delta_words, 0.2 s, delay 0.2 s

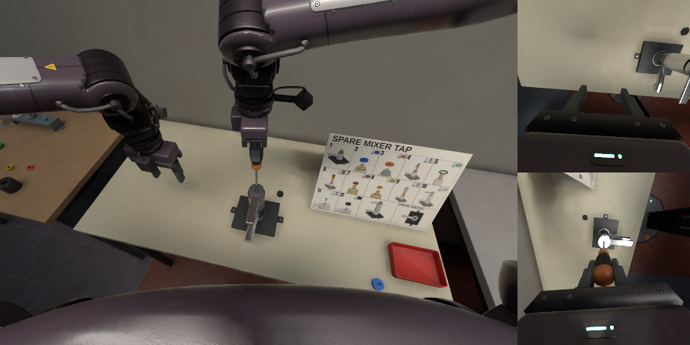R -6 361 311, 0 100 0, -2 0 -100, 29. L -246 463 312, 0 100 0, 98 0 -21, 62. Base. Head 0 55. Camera 735, 0 82 57, 100 0 0

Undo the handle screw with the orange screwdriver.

R down 8 cw 31 close 29 L right 0 B500500500
